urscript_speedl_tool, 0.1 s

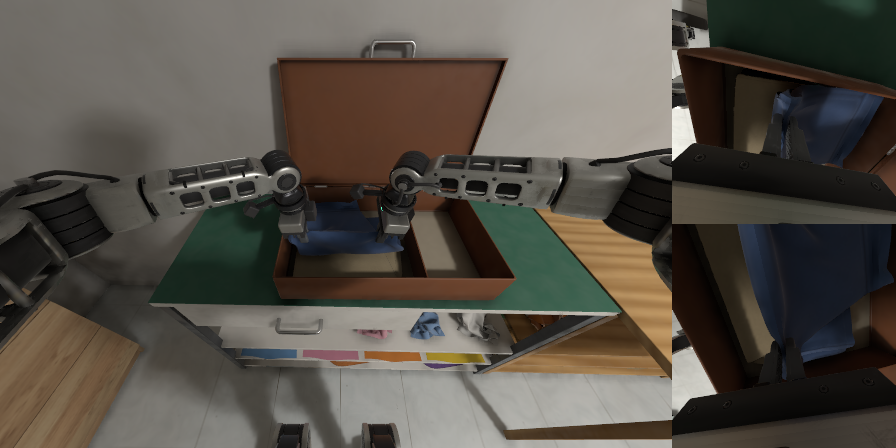R 112 432 374, -10 99 13, 1 -13 99, 7. L -81 433 375, 9 99 13, 1 -13 99, 8. Base. Head 0 46. Camera 552, 0 72 69, 100 0 0

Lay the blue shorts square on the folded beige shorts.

speedl(in_tool([-0.004, -0.050, 0.044, 0.12, 0.00, 0.01]), a=5) # right
rq_move(240) # right
speedl(in_tool([-0.001, -0.054, 0.041, 0.10, 0.00, -0.01]), a=5) # left
rq_move(240) # left
set_base([0.000, 0.000, 0.00])
set_head([0.00, 0.00])
